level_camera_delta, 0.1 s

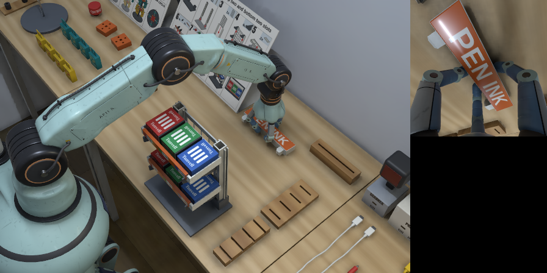R 173 1194 955, 0 100 -2, 93 0 -36, 40, tips 0 -25 145, 32 19 147, -20 8 143. Base. Camera 2062, -1 79 62, 100 1 0

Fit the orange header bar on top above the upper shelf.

R500481500500500500485t500509496i475482489m514507496 B500500500
